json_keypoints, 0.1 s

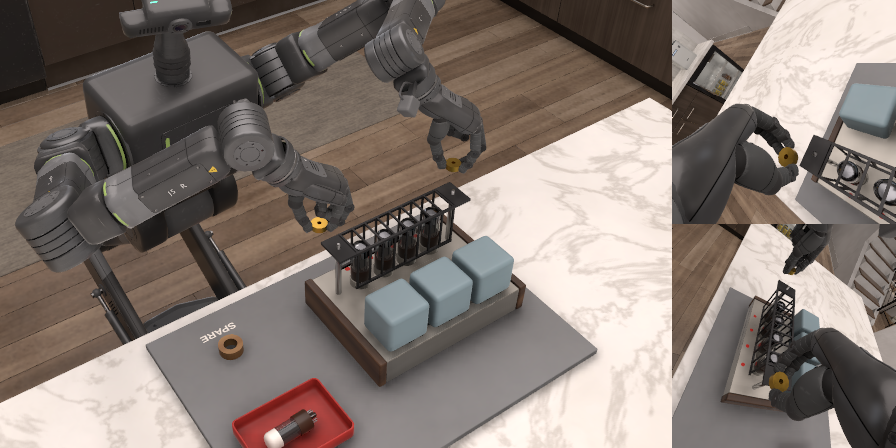R 505 -29 216, -1 -1 -100, 37 93 -1, 18, tips 15 29 124, 23 63 125, 7 62 125, -10 43 56, -22 42 51. L 533 231 217, -1 0 -100, -66 -75 0, 18, tips 15 -31 124, 24 -63 125, 6 -64 126, -10 -42 56, -22 -42 51. Base. Camera 1252 -612 1076, -57 47 -67, 64 77 -1
{"right": {"points": [505.9, -28.5, 336.5, 498.3, -46.9, 216.6, 512.3, -11.5, 216.3], "thumb": [15.5, 29.3, 124.1], "index": [23.2, 62.9, 125.1], "middle": [6.7, 61.8, 125.4], "ring": [-10.1, 42.6, 55.9], "little": [-21.8, 41.8, 50.6]}, "left": {"points": [533.9, 230.4, 336.7, 520.3, 216.6, 216.8, 545.2, 244.7, 216.6], "thumb": [14.8, -30.7, 124.3], "index": [23.5, -62.7, 125.4], "middle": [6.1, -63.8, 125.5], "ring": [-9.9, -42.3, 56.0], "little": [-21.7, -41.6, 51.2]}, "base": [0.0, 0.0, 0.000]}

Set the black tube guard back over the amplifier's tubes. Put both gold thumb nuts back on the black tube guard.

{"right": {"points": [526.7, -13.7, 329.6, 523.9, -24.8, 209.5, 530.2, -2.5, 209.6], "thumb": [16.5, 43.1, 120.1], "index": [22.3, 57.1, 123.3], "middle": [6.4, 55.0, 123.1], "ring": [-10.2, 42.7, 55.8], "little": [-21.0, 41.0, 51.2]}, "left": {"points": [551.5, 217.8, 328.2, 544.4, 209.2, 208.1, 558.6, 226.8, 208.2], "thumb": [15.8, -45.1, 120.3], "index": [22.5, -56.1, 123.5], "middle": [6.3, -56.7, 122.6], "ring": [-10.4, -41.8, 56.4], "little": [-21.0, -40.7, 52.0]}, "base": [-0.1, 0.0, 0.000]}
